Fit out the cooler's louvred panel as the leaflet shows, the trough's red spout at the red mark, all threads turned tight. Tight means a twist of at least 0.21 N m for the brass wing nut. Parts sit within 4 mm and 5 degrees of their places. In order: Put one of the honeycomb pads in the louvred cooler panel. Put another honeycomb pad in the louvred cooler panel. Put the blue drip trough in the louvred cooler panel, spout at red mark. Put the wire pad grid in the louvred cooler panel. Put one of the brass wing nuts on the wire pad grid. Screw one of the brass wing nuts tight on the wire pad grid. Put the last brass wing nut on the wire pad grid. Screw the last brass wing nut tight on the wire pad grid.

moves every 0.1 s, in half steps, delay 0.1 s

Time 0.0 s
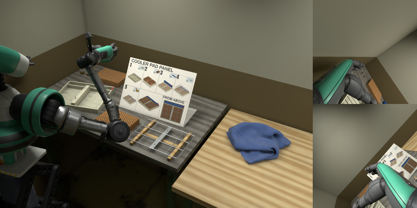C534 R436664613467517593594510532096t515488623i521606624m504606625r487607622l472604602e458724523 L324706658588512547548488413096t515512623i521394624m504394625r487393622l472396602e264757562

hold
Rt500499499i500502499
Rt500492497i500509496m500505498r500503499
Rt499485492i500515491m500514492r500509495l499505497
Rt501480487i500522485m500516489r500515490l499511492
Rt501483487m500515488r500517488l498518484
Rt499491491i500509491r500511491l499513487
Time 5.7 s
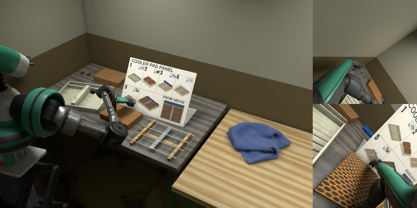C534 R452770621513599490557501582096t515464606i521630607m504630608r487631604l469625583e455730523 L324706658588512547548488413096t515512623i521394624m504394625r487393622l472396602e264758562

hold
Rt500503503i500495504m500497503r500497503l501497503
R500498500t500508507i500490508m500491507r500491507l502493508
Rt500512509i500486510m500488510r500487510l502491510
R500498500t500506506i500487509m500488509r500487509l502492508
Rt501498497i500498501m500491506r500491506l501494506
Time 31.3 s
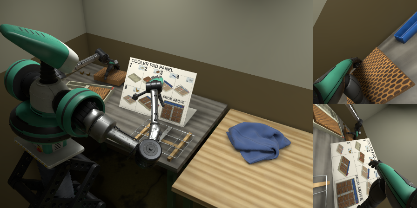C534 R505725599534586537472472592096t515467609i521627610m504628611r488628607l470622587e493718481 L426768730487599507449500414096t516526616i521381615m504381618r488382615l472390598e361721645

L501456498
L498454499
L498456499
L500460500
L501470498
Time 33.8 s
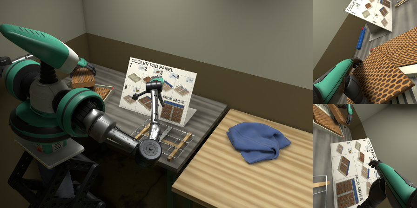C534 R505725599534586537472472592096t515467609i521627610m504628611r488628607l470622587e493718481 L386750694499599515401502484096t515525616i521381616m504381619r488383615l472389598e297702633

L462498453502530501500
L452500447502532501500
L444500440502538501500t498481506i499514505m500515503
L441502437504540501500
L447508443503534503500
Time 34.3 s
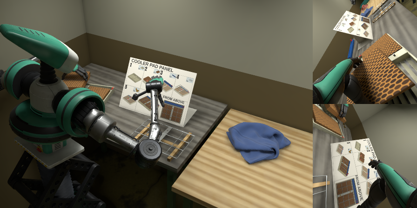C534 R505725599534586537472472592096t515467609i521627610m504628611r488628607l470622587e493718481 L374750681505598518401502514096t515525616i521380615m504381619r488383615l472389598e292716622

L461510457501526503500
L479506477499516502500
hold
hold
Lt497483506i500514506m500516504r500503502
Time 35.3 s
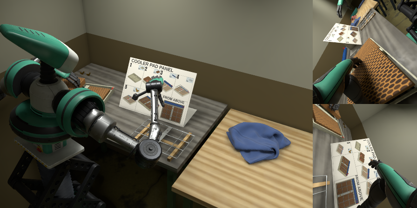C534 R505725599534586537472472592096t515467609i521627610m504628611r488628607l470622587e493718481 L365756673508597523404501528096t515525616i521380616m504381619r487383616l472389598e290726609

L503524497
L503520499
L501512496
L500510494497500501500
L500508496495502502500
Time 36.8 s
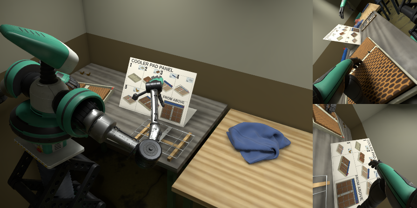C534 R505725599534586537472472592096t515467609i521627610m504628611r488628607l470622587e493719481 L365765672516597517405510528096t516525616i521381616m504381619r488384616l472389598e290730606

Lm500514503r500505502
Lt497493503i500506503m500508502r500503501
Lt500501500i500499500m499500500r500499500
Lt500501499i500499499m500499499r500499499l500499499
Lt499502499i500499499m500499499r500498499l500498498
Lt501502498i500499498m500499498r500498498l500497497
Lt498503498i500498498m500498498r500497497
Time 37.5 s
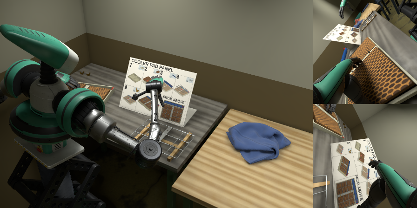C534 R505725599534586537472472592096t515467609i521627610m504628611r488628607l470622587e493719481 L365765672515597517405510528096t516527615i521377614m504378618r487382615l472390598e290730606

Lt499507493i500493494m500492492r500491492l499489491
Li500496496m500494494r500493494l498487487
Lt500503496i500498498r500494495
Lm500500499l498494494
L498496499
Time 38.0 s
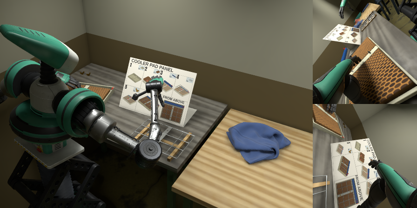C534 R505725599534586537472472592096t515467609i521627610m504628611r488628607l470622587e493719481 L365765672515597517405510528096t515534608i521373609m504372611r487373608l471379589e290730606

L498490499
L500480500
L500470500
L500456500
L500444500
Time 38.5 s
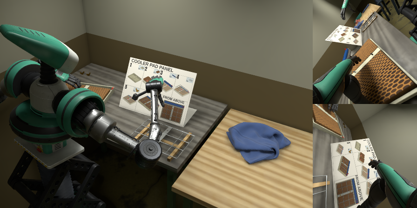C534 R505725599534586537472472592096t515467609i521627610m504628611r488628607l470622587e493719481 L364760672516597517405510528096t515534609i521373609m504372610r487372607l470377586e290730606

L500438500
L501440498
L500456500
L500480500
hold
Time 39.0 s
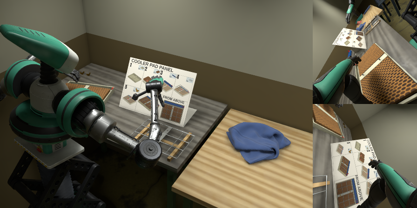C534 R505725599534586537472472592096t515467609i521627610m504628611r488628607l470622587e493719481 L364746672516597517405510528096t515534609i521373609m504372610r487372607l470377586e290727610

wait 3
Lt500499501i499502501m500502501
Lt500495505i497507506m500521506r500511505l500503503
Lt501488510i496513510m500560497r500550507l502522516
Lt498483512i495515511m501573476r501580482l506563514
Lt501484509i497515508m502557462r502570459l508578484
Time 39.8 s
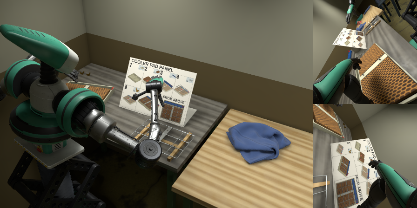C534 R505725599534586537472472592096t515467609i521627610m504628611r488628607l470622587e493719481 L364746672516597517405510528096t515526616i518382617m504416614r487406615l471391597e290727610

Lt503490505i498510505m502525470r501536458l507557460
Lt501495502m501507486
Lm501502493r501501490l500503482
Li500502501l500500494
L500482496507500498500t499494501i500506502m500501497r501500496l500500496
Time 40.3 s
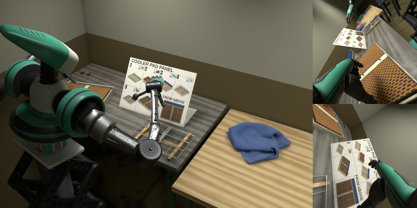C534 R505725599534586537472472592096t515467609i521627610m504628611r488628607l470622587e493719481 L364746672516597517405510528073t516512623i515394623m506456576r490460568l478461563e290727610

L499456491520500499500t500489502i500511502e495502485
L501442487527500497500t500484501i500511501e495506481
L500442489527498496500t500487500i500512500e499512480
L500460494519498495500t500490500i500510500e501512485
L501480498510500497500t500494500i500512500
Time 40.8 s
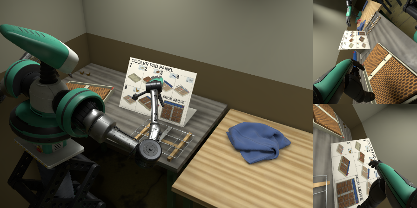C534 R505725599534586537472472592096t515467609i521627610m504628611r488628607l470622587e493718481 L364734670518591536404508529045t515494624i515411626m506456574r490460566l478461560e290729606

Lt500493500i500504500
L499500502i500504500
Li500502500
Lt500494500i501509500m500500499l501500499
Lt500499500i500501500m500501500l501500500 B500500499
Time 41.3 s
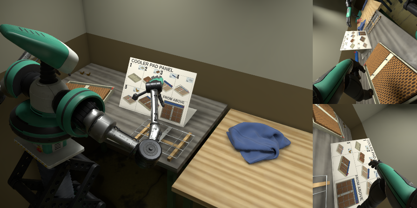C534 R505725599534586537472472592096t515467609i521627610m504628611r488628607l470622587e493718481 L364733671518591537405507529035t515487624i515419626m506456574r490460566l478461560e290729605

Lt500492499i500508499m500500499r500500499l500500499 B501500492
Lt500502500i500497500m500500501r499500500l500500501 B502501480
Li500497500 B502502466
Lr500500501 B502503454
B503503443
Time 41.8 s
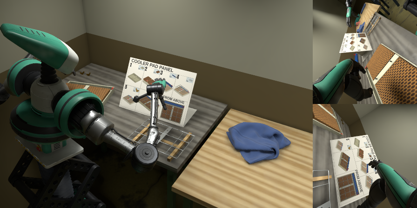C534 R510725591537586534479472594096t515467609i521627610m504628611r488628607l470622587e490718476 L375733672521591536407507536032t515486624i515421626m506457575r490460566l479461560e294729611

B504503434
B505504428
B505504425
B505504424
B504504426
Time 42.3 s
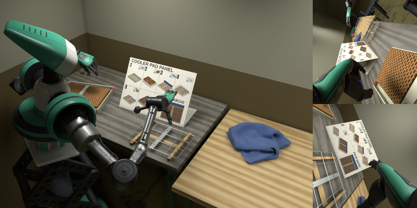C534 R520725560544586524503472596096t515467609i521627610m504628611r488628607l470622587e472718454 L410733673529591529419507558034t515487624i515420625m506457575r490460566l479461560e315729633

B504504431
B504503438
B503502447
B502502459
B502502472
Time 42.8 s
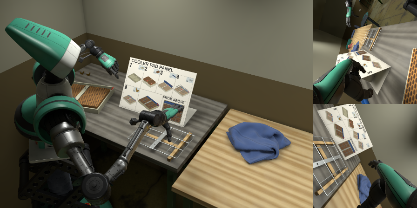C534 R522725530549586513525472593096t515467609i521627610m504628611r488628607l470622587e450718437 L440733665535591522435507575034t515487624i515420625m506457575r490460566l479461560e341729649

B501501486
hold
hold
L485494516496486500500
L475484537492470499500
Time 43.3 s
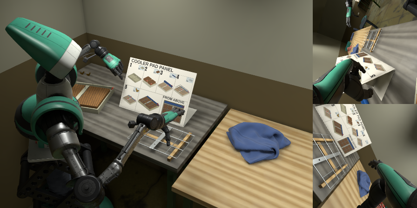C534 R521725525549586511529472592096t515467609i521627610m504628611r488628607l470622587e444718435 L445733664536591520437508577034t515487624i515420625m506457575r490460566l479461560e347729652

L485466554490454494500
L503450563491444490500
L520446565489440483500
L532454566487438478500
L541470565481440476500
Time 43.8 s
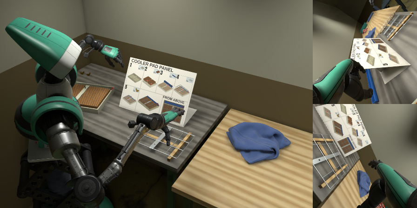C534 R521725525549586511529472592096t515467609i521627610m504628611r488628607l470622587e445718435 L444723680533590527410521539034t515487624i515420625m506457575r490460566l479461560e346730650

L547486563476442474500
L554502559467444474500e516500508
L563514554460446476500
L569524548454448480500
L573532543448450484500
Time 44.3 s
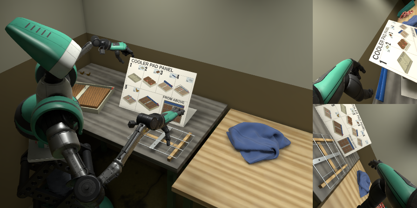C534 R521725525549586511529472592096t515467609i521627610m504628611r488628607l470622587e445718435 L460723696540590516413543475034t515487624i515420625m506457575r490460566l479461560e353730655

L578540536445452487500
L582550532443454491500
L587564529444456496500
L588578527444456500500
L586590522452458501500
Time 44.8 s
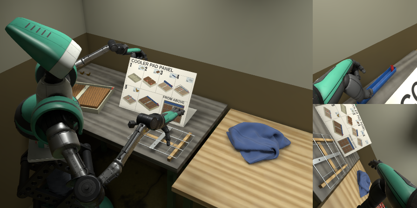C534 R521725525549586511529472592096t515467609i521627610m504628611r488628607l470622587e445718435 L481736703544589488434523429034t515487624i515420625m506457575r490460566l479461560e365725662

L578596515463464503500
L562584505475474503500
L543564499485482501500
L520536497
hold
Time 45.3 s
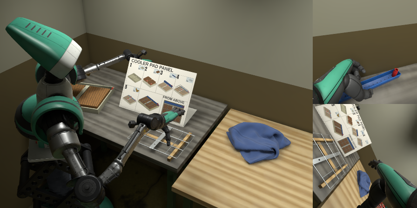C534 R521725525549586511529472592096t515467609i521627610m504628611r488628607l470622587e445718435 L497756705547584475453500412034t515487624i515420625m506457575r490460566l479461560e385729661

L501500498
L501500498499500502500
hold
hold
L512518496503498499500
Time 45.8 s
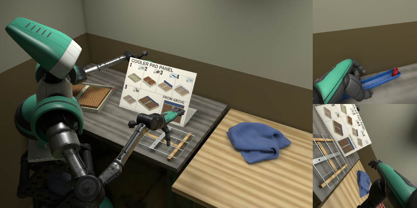C534 R521725525549586511529472592096t515467609i521627610m504628611r488628607l470622587e445718435 L498757704547585475453500411034t515487624i515420625m506457575r490460566l479461560e386730660

L524536492
L530546490503498499500
L527542491
L517538494
L508530497500498500500
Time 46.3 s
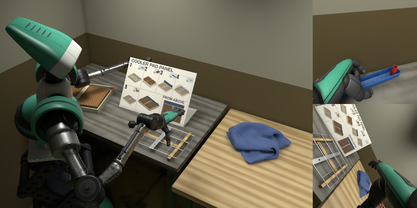C534 R521725525549586511529472592096t515467609i521627610m504628611r488628607l470622587e445718435 L504766702548585477455501411034t515487624i515420625m506457575r490460566l479461560e391733657

hold
L500506500
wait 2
Lt500496500i500503500
L499498502t500494500i500505500
L501500503t500494500
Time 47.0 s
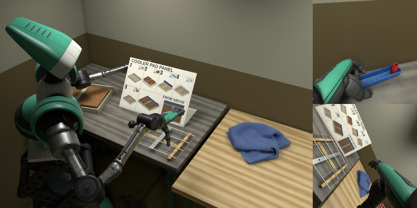C534 R521725525549586511529472592096t515467609i521627610m504628611r488628607l470622587e445718435 L504770702548585477455501411033t515486624i515420625m506457575r490460566l479461560e393734656

L501500503t500495500i500505500
L502500501t500496500i500505500
Lt500496500i500505500
L500496500t500496500i500505500
L498492499t500496500i500505500
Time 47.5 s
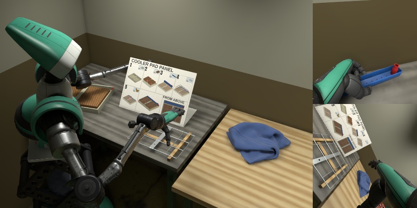C534 R521725525549586511529472592096t515467609i521627610m504628611r488628607l470622587e445718435 L505770703548585477455501411021t515478624i515428626m506457575r490460566l479461560e393734656

L498488499t500496500i500505500
L496486499t500494499i500506499m500500499l500500499
L492480499t501483495i502518495m500500497r500500497l500500498
L487474501t503472490i504528489l501500497
L478466507t503470489i505530488m500500497r500500497
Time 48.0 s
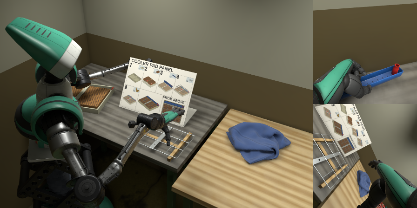C534 R521725525549586511529472592096t515467609i521627610m504628611r488628607l470622587e445718435 L503766702548585477455501411016t515475624i515432626m506457573r490460565l479461559e391733657

L468460511t503469489i505531488m500500497r500500497l501499497
L455458517m500500497r500500497
L447458520t506470489i499531487m500500497r500500497l500500498
L449462521t508470489m500500497r500500497l500500498
L457470518
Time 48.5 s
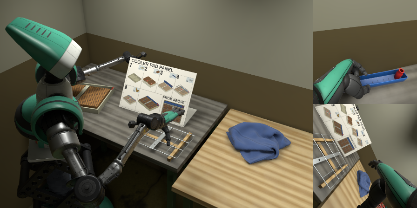C534 R521725525549586511529472592096t515467609i521627610m504628611r488628607l470622587e445718435 L494757706548585478456502410015t512474624i517432625m506456569r490460561l479461555e383730660

L471482515t505468488i505530488m500500497r500499497l500499498
L481490510
Lt502469489m500500497l500499498
L497496501t506470489i495531487m500499498r499499499
Lt510471489i492531486l500499499
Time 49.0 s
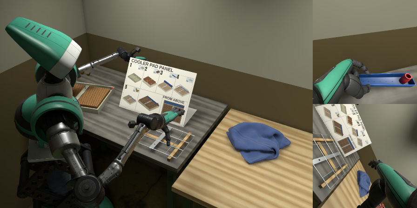C534 R521725525549586511529472592096t515467609i521627610m504628611r488628607l470622587e445718435 L487752710548585477455501410013t511473624i528434626m506456564r491459557l479460552e377727662

Lt513470489m500499499r499499499l500499499
Lt510471490i502528489r500499499
L498500499t504475492i502524492r500498499
L494500500t500478493i502521493
L489498500t498480494i503519494
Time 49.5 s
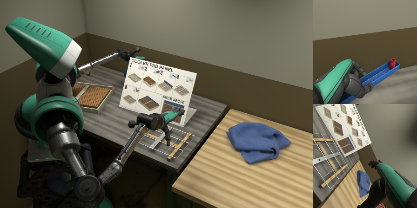C534 R521725525549586511529472592096t515467609i521627610m504628611r488628607l470622587e445718435 L487752710548585477455501410016t522475624i515432625m506455563r490458556l478458551e377727662

L482498502t497482495i503518495
L480498503t497483495i503517495
L480500501t498483496
L487500501t498484496i502516496
L491500501
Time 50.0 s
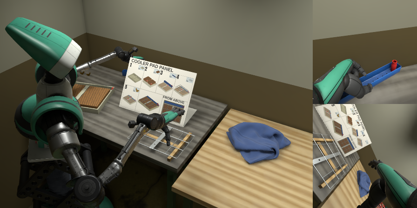C534 R521725525549586511529472592096t515467609i521627610m504628611r488628607l470622587e445718435 L482752710548585478456502410017t519475624i515432625m506455563r490457556l478458551e373727662

Li502515496
hold
Lt500485496
hold
L496496499
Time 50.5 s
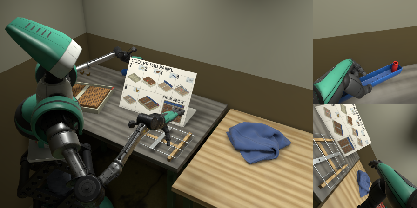C534 R521725525549586511529472592096t515467609i521627610m504628611r488628607l470622587e445718435 L481752710548585478456501410017t517475624i514432625m506455563r490457556l478458551e372727662

L475484497
L448470495
L422464491499500502500
L404464487497500503500
L392476484497500503500
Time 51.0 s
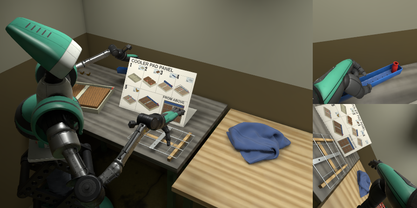C534 R521725525549586511529472592096t515467609i521627610m504628611r488628607l470622587e445718435 L471747709548585478456502410017t516475624i514432625m506455563r490457556l478458551e364727660

L389488483496500505500
L387502482495498507500t499485497
L389510481495496507500
L389514483495496507500
L389514483493496506500e446516441
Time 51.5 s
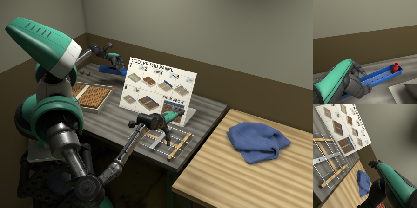C534 R521725525549586511529472592096t515467609i521627610m504628611r488628607l470622587e445718435 L442745705545586477458498409017t515475625i514432625m506455563r490457556l478458551e348736647

L389514483493494508500
L387514482493492508500
L387512482493492508500
L391510484493492506500
L409508486493494506500
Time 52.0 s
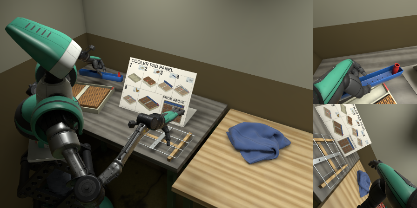C534 R521725525549586511529472592096t515467609i521627610m504628611r488628607l470622587e445718435 L409748700541588476466490406017t514475625i514432625m506455563r490457556l478458551e333740627

L431506491
L461502496
L485502499499498502500
hold
hold
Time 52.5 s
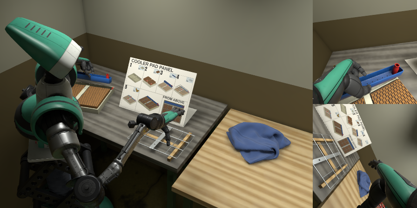C534 R521725525549586511529472592096t515467609i521627610m504628611r488628607l470622587e445718435 L396749699540588475469488406017t514475625i514432625m506455563r490457556l478458551e331740622

L501506503495500502500
L500514504491496507500
L500518504488494508500
L499518504488494508500
L499518504491496507500
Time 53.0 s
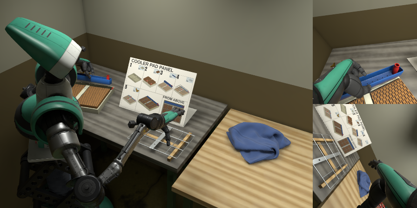C534 R521725525549586511529472592096t515467609i521627610m504628611r488628607l470622587e445718435 L397752699537588471472481406017t514475625i514432625m506455563r490457556l478458551e331739624

L501516503491496507500
L499510502
hold
hold
hold
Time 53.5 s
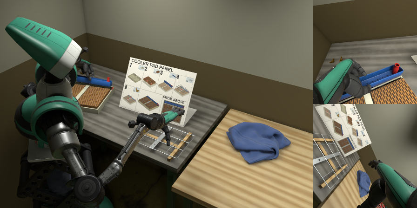C534 R521725525549586511529472592096t515467609i521627610m504628611r488628607l470622587e445718435 L396755700534588466475474407017t514475625i514432625m506455563r490457556l478458551e331738627

L501510498
L503522499
L504524500
L504518500499500497500
L502512501498500495500
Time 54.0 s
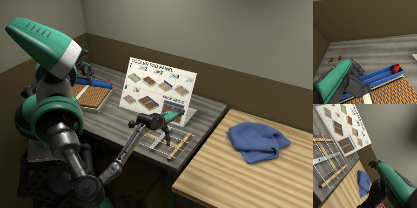C534 R521725525549586511529472592096t515467609i521627610m504628611r488628607l470622587e445718435 L397759699534588466475474407017t514475625i514432625m506455563r490457556l478458551e331738626

L499510502498500493500
L499508504502498494500
L499506504504498495500
L498502499510500495500
L498504495517500494500
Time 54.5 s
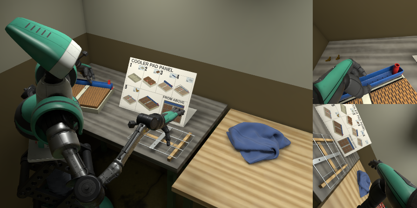C534 R521725525549586511529472592096t515467609i521627610m504628611r488628607l470622587e445718435 L397762700539586468475476406017t515476625i515432625m506455563r490457556l478458551e332740624

L497506490521500495500
L497506490521500495500
L499504491519500495500
L498504493517500494500
L500502496510500495500
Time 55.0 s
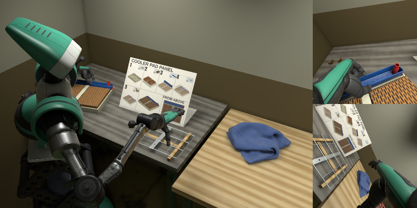C534 R521725525549586511529472592096t515467609i521627610m504628611r488628607l470622587e445718435 L396763698543589485474496404017t515476625i515432625m506455563r490457556l478458551e332745611

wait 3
Lt500492498i501507498
Lt499500500i500501500
Lt500501500i500499500
Lt500502500i500499500
Lt500502500i500498500
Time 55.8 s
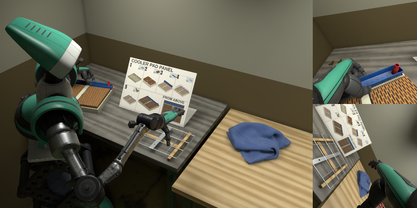C534 R521725525549586511529472592096t515467609i521627610m504628611r488628607l470622587e445718435 L396763698544589486474498403019t514477625i514431626m506455563r490457556l478458551e332745610

Lt500503500i500498500
Lt500505500i500497500
Lt500505500
Lt500506500
Lt500506500
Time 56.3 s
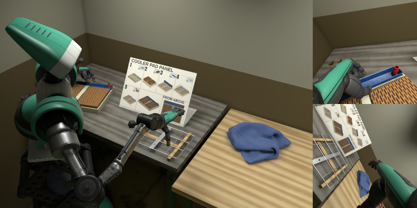C534 R521725525549586511529472592096t515467609i521627610m504628611r488628607l470622587e445718435 L396763698544589486474498403023t515479624i514427626m506455563r490457556l478458551e332745610

L498498499t500506500
L499492497t500506500
L499482497
L501470498
L500458500t500498500m500501505r500501502l500501501e488486519
L500444500t500496500m500502507r500502506l501502505
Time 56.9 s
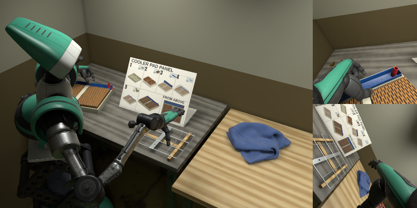C534 R521725525549586511529472592096t515467609i521627610m504628611r488628607l470622587e445718435 L396760698544589486474498403029t515485624i514427626m506455563r490457556l478458551e331745611

L500438500t500495500m500501509r500502504l500501504
L500438500m500500506r500502506l500501503
L499454502r500501505l501502503
L500478500m500500502r500501505
L500494500m500500502r500500502l501501502
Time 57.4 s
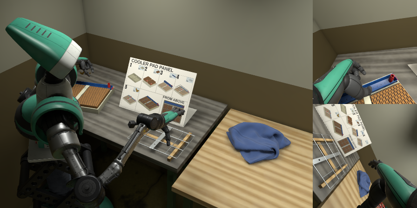C534 R521725525549586511529472592096t515467609i521627610m504628611r488628607l470622587e445719435 L396745698544589486474498403024t515480624i514426626m506457572r490460563l478461556e329741617

Lr500500501l500500501
hold
Ll500499501 B500498500
B499494501
Ll500499501 B498487504
B497480506
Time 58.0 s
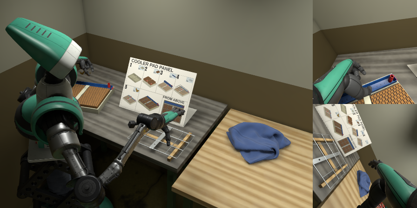C534 R521725525549586511528472592096t515467609i521627610m504628611r488628607l470622587e445719434 L396745697544589486474498403023t515480624i514426626m506457574r490460566l479461559e329741616

B497472508
B496466510
B495461512
B495456513
B495451515
